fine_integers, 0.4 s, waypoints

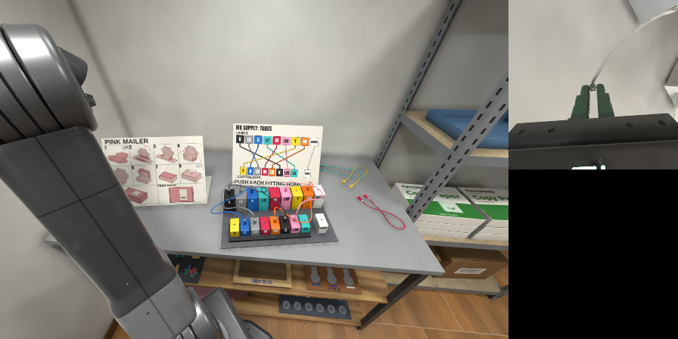R 659 135 445, 46 65 -60, -78 -2 -62, 11. Base. Head -38 39. Camera -100 -52 681, 62 -48 -62, -61 -79 0
65895,13483,44534,-17666,13340,317,1091,0,0,0,-6564,6722

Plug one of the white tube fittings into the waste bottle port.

57759,4235,54179,-19812,13866,-2776,0,-8,-10,-3,-6565,6722
